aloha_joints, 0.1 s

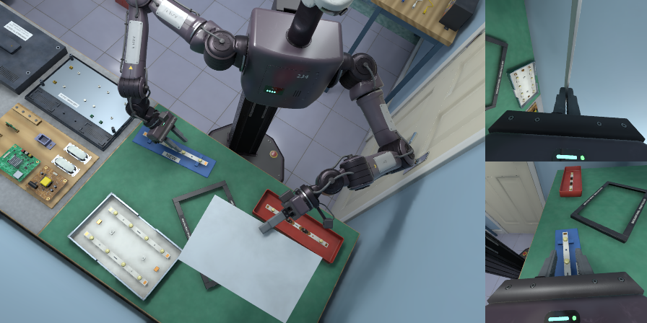R joints 77 123 -112 125 -40 37 -157, 257 -320 83, 29 74 -61, 93 -36 1, 36. L joints 75 31 -53 99 -49 -16 6, 616 -65 386, 57 -74 -35, 34 -17 92, 3. Torso joints 754. Base. Camera 861 -269 1331, -41 13 -90, -6 98 17
[1.301, 0.535, -0.921, 1.724, -0.860, -0.281, 0.104, 0.02, 1.350, 2.150, -1.951, 2.188, -0.695, 0.652, -2.737, 0.32, 0.754, 0.000, 0.000, 0.000]

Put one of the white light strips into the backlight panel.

[1.300, 0.537, -0.920, 1.726, -0.855, -0.281, 0.101, 0.00, 1.323, 2.143, -1.964, 2.113, -0.704, 0.703, -2.807, 0.32, 0.753, 0.000, 0.000, 0.000]
